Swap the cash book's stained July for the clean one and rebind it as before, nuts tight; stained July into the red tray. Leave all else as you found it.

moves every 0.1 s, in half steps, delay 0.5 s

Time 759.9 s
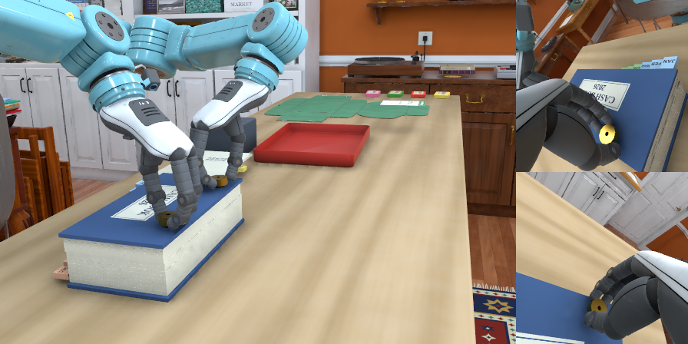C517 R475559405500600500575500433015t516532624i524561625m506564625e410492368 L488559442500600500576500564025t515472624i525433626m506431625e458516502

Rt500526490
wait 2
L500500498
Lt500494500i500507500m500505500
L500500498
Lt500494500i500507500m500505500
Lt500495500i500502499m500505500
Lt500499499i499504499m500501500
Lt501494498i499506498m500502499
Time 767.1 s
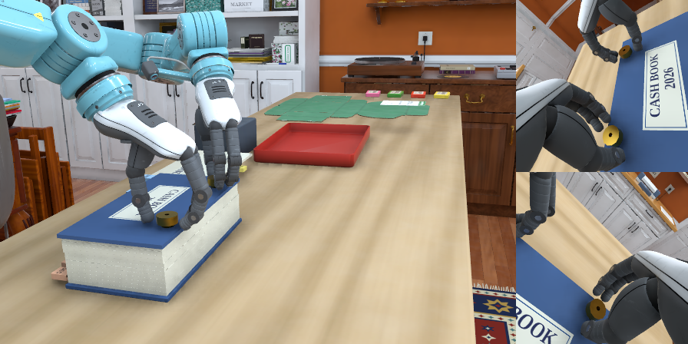C517 R474559405500600500594500467041t514519624i523574625m507575625e404493359 L487558442500600500464500593040t516482624i523425625m507428624e457523532

L500498500
R500498500 L500496500
R500490500e498486502 L500488500
R500480500 L498482500
R500474500500504500500 L498474500500504500500
R500474500500512500500 L500474500500510500500
R502478500500526500500 L502478500500526500500
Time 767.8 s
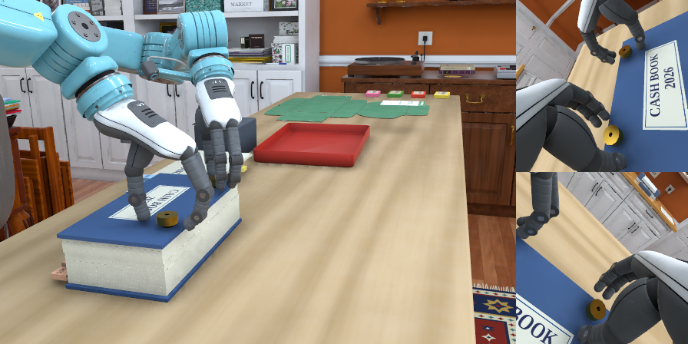C517 R474559405500600500594500467049t515515624i524578625m506579625e404493359 L487558442500600500464500593049t515485625i523422626m507422625e457523532

R500486500500540500500 L502486500500542500500
R500494500500552500500 L500494500500554500500
R500498500498560500500e530494548 L500500500500560500500
R500500500498564500500 L500500500500564500500
R500500500498564500500 L500500500500564498500
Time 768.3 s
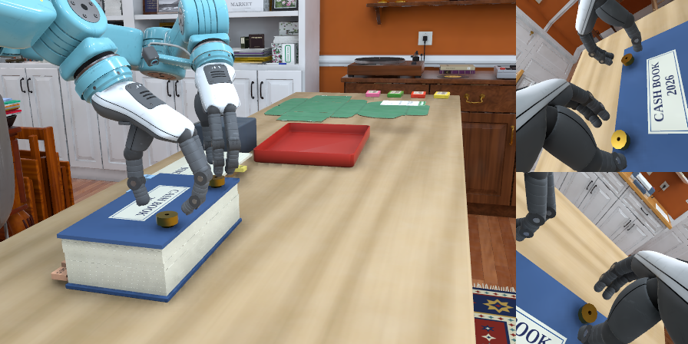C517 R474553405500600500592500461049t515515624i524578625m506579625e403489360 L487553442500600500470500595049t515485625i523422626m507422625e458521532

R500500500500564500500 L500500500500564498500
R500500500500564500500e527508555 L500500500502564500500
R500500502500562500500 L500500500502562500500
R500500500498556500500 L500500500500558498500
R500500500498542500500 L500500500500544498500
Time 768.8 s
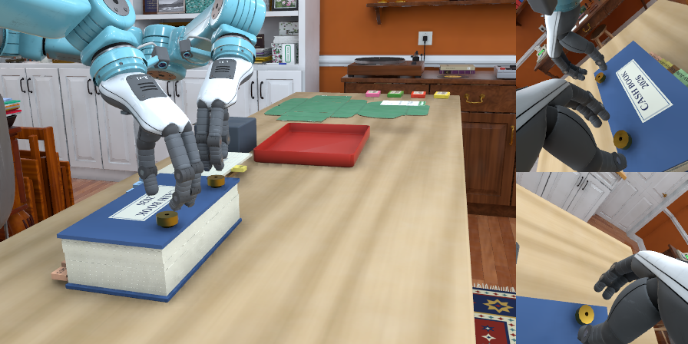C517 R474552405500600500560500420049t515515624i524578625m506579625e410488370 L487551442499600500522500598048t515485625i523422626m507422625e459520524

R500500500500528500500 L500500500500528500500
R500500500500514500500 L500500500502514500500
hold
hold
hold
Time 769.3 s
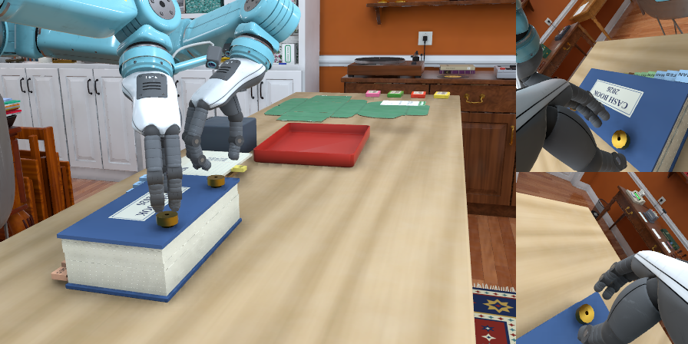C517 R474552405500600500509500400049t515515624i524578625m506579625e416491383 L487551442500600500571500571048t515485625i523422626m507422625e459515508

hold
R500502498 L500502500
R497502496 L498502498
R495502497 L493504497
R495502495 L490504498
R495502497 L491502497
R495502497 L493500497
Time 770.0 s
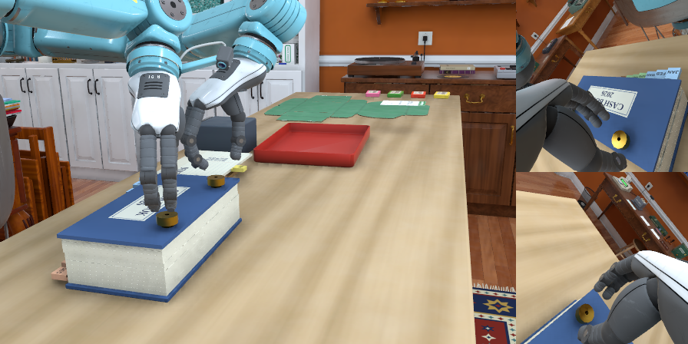C517 R474552405500600500500500400049t515515624i524578625m506579625e418493386 L487551442500600501577500564048t515485625i523422626m507422625e458513502

hold
hold
hold
R502504502 L502506502
R505510503 L504510501
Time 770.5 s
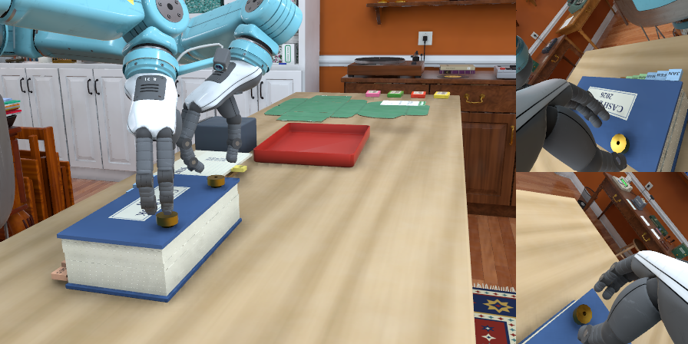C517 R473552404500600500500500400049t515515624i524578625m506579625e417493385 L486552442500600501577499564048t515485625i523422626m507422625e458514503

R507516503 L504516499
R505518503 L504520499
R502520502 L502520500
R502520500 L500518500
R500516500 L500514500
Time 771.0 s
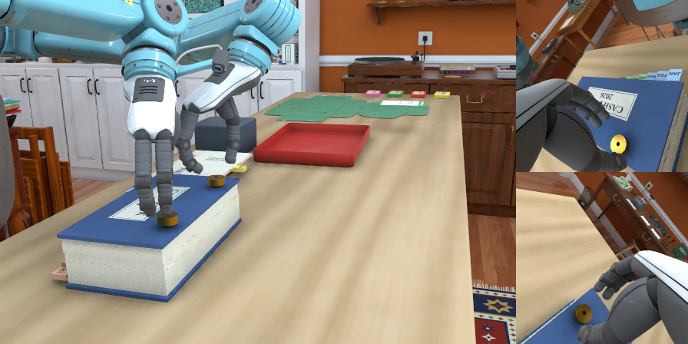C517 R473553404500600500500500400049t515515624i524578625m506579625e417493385 L485553442500600501577500564048t515485625i523422626m507422625e458515503

R500510500 L500510500
L500506500
R500502500
hold
hold
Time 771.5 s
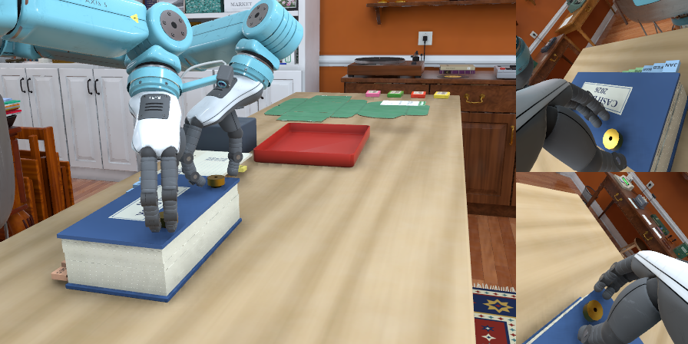C517 R474558404500600500500500400049t515515624i524578625m506579625e418496386 L486558442500600501577500564048t515485625i523422626m507422625e458517503

Rt500503500i500497500m500497500 Lt500495500i500503500m500502501
Rt500509500i500492500m500492500 Lt500490500i500509500m500508500
Rt500512500i500488500m500488500 Lt500487500i500513500m500512500
Rt500511500i500488500m500488500 Lt500488500i500513500m500513500
Rt500510500i500489500m500489500 Lt500490500i500507500m500511500
Rt500505500i500495500m500495500 Lt500501500i500506500m500506500
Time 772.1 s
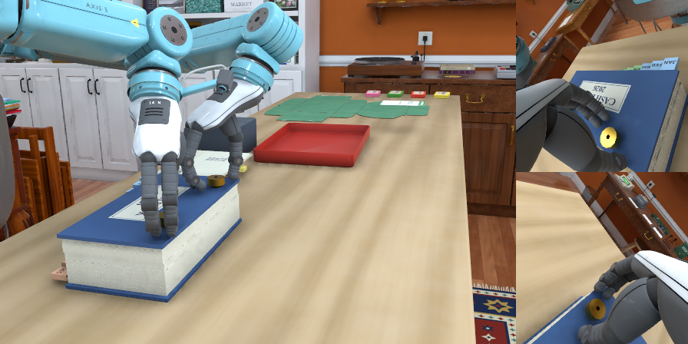C517 R474559404500600500500500400048t515515624i524578625m506578625e418497386 L486559442500600501577500564048t515485625i523422626m507422625e457517503

Rt501500500i499500500m500500499 Lt500497499i500502499m500500499
Rt501504498i499499499m500499498 Lt501492497i500504498m499501498
Rt501509497i499497499m500497498 Lt501487496i500504498m499503498
Rt501511497i499496499m500496499 Lt501489497
Rt501511498i499495499m500495499 Lt501489497i499504499
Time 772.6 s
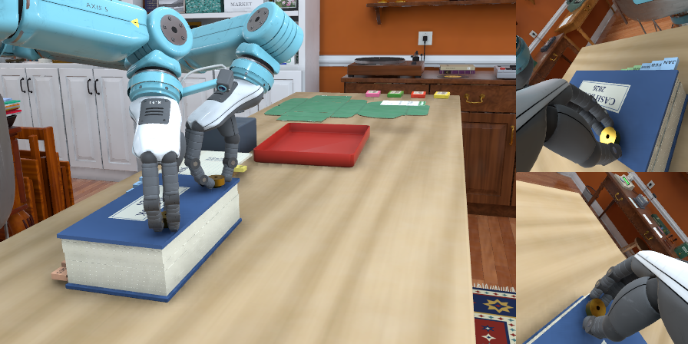C517 R474559404500600500500500400020t515527625i524563625m506563626e418497386 L486559442500600501577500564020t515472625i523437626m507437626e458517503

Lm500504498
hold
Rt501511497m500495498
Lt500489497
hold
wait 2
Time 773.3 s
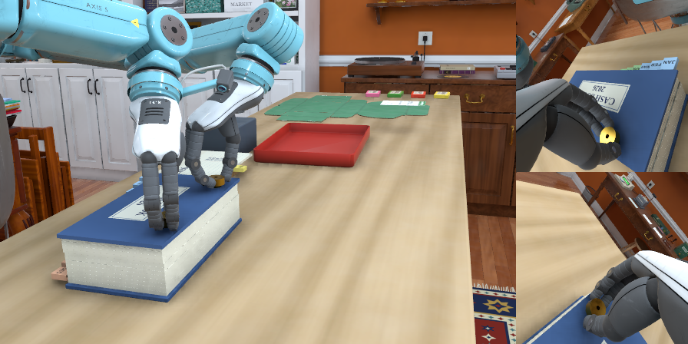C517 R474559404500600500500500400019t515528624i523562625m507562625e418497386 L486559442500600501577500564018t515471624i524439625m506438624e458518503

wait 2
Rt503519494i499491497m499492497
Rt504530489i498486495m499486494
R500498500t504532487i498485494m499486493
Rt504533487i498484494m499485493
R500498498500496500500
R500498498500488500500i497484494
R500498500500480500500
R500498500500472500500e491482481
R502498500500466500500
R502498500500464500500
R502498498502464500500
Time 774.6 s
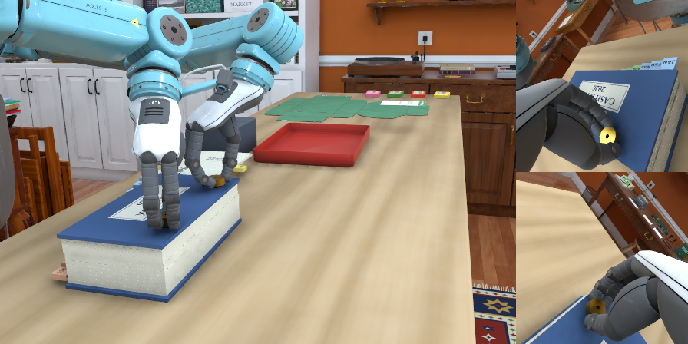C517 R474559404500600500501500400016t514530624i525561625m505560624e418497386 L486559442500600501577500564018t515471624i524439625m506438624e458518503

R502498498502464500500
R500498500500464500500
R502498500500464500500
R502500500500464500500
R502498500500464498500e484486474
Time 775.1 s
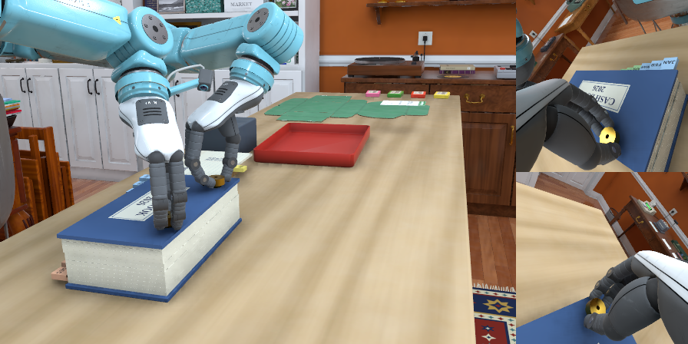C517 R474559404499600500527500404016t515530624i524561625m505560624e416494380 L486559442500600501577500564018t515471624i524439625m506438624e457517503

R502498500502464500500
R502498500502464500500
R502498500500468500500
R502500500500476500500
R502500500500484500500
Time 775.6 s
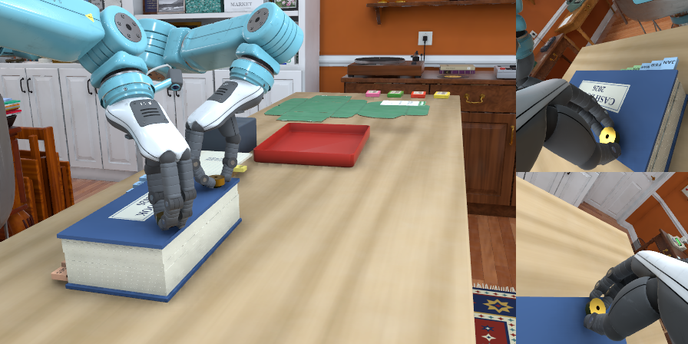C517 R474559404499600500557500418016t515530624i524561625m505560624e412492372 L486559442500600501577500564018t515472624i524439625m506438624e457517503

hold
hold
Lt500492498m500503499
Lt500497500i500501500m500501500
Lt500501500i500499500m500499500
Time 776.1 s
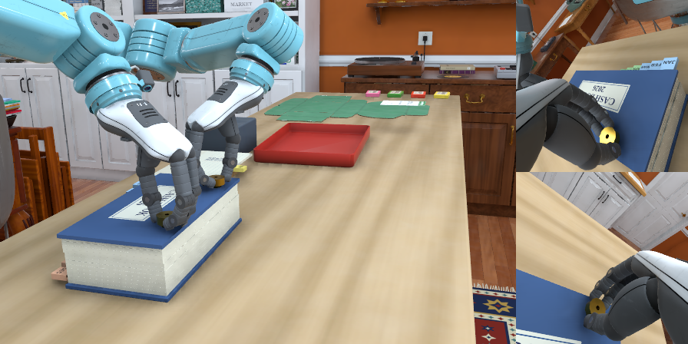C517 R474559404499600500579500439016t515530624i524561625m505560624e408491366 L486559442500600501577500564018t515472624i524439625m506438624e457517503

Lt500501500i500498500
Lt500501500i500498500m500498500
Lt500501500i500497500m500497500
Lt500503499i500496500m500496500
Lt500503499
Lm500498500
Lt500500501i500497500m500498500
hold
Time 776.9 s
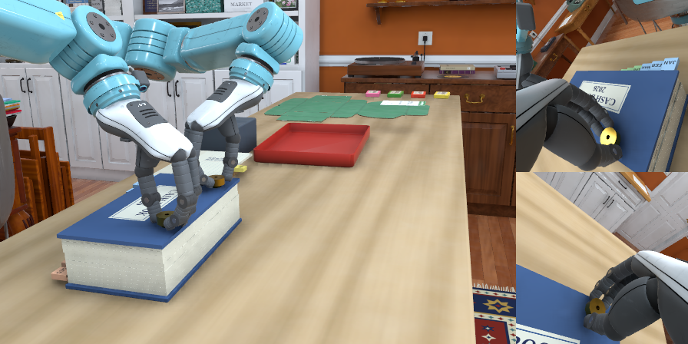C517 R474559404499600500581500441016t515530624i524561625m505560624e408491365 L486559442500600501577500564023t515474625i524437625m506437624e457517503

Lt500499500m500498501
Lt500499500
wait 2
Rt504532486i497483493 L502500502
L504500501t500497500i500502500m500503500
L504500499t500494500i500504500m500505500
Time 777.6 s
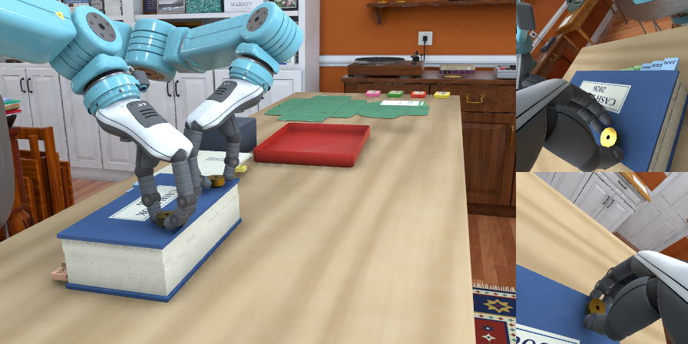C517 R474559404500600500581500441016t515530624i524561625m505560624e408491365 L486559442500600501577500564031t515476625i524431625m506430625e457517503

Li500504500m500505500
Lt500495500i500504500m500505500
Lt500500499i500504500m500505500
Lt500501500i500504500
Lt500496499i500500499m500501499
Lt500490498i500501499m500502498
Lt501485497i499503499m500504498
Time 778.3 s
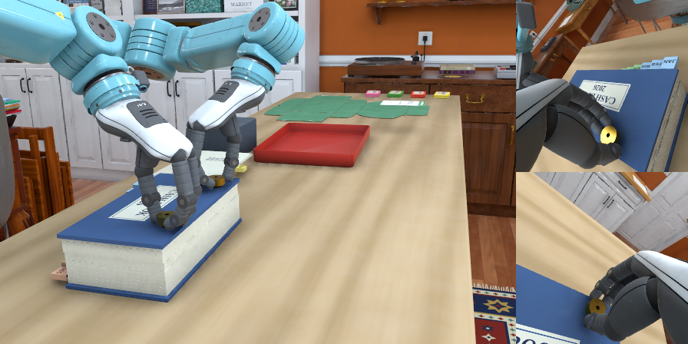C517 R474559404499600500581500441016t515530624i524561625m505560624e408491365 L487559442500600501577500564022t515472625i524435625m506435625e457517502

Lt501486496i499505499m500505498
hold
Lt501488497m500506498
hold
hold
hold
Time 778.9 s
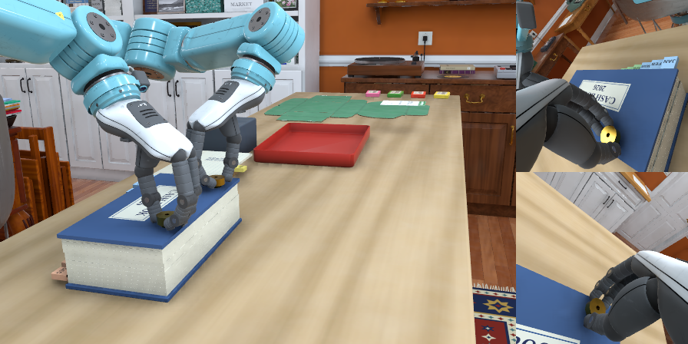C517 R474559404499600500581500441016t515530624i524561625m505560624e408491365 L487559442500600501577499564019t515470624i524436625m506437625e457517502

hold
Lt500494499i500502500m500503499
L500502500t500499500i500499500m500500501
Lt500501500m500499500
Lt500501500i500498500m500498500
Lt500502500i500498500m500497500
Lt500502500i500497500m500497500
Lt500504499i500496500m500495499
hold
Lt500502500m500497500
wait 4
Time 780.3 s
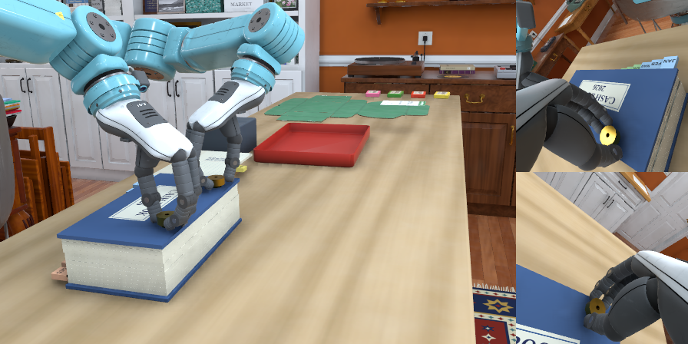C517 R474559404500600500581500441016t515530624i524561625m505560624e408491365 L487559442500600501577500564029t515475624i524432625m507432625e457517502

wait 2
L500500502
Lt500494500i500504500m500505500
L500500502
Lt500494500i500504500m500505500
Lt500495500i500505500m500505500
Lt500500499m500505500
Lt500498499i499500500m500501499
Rt503532487i497482493 Lt500493498i499501499m500502498
Lt501488497i499503499m499504498
